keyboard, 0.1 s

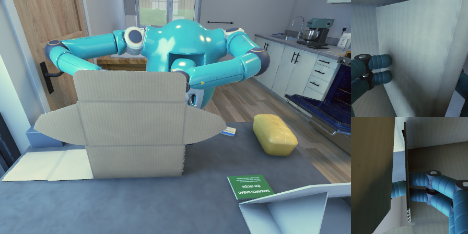R -243 402 470, -3 76 -65, 100 0 -3, 0, tips 0 -10 129, 12 5 130, -12 5 130. L 18 424 524, 0 100 0, 100 0 9, 42, tips 0 30 129, 12 -28 130, -12 -29 130. Base. Camera 498, 2 50 86, 100 -4 0

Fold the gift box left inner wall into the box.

L> d2 f2 x9
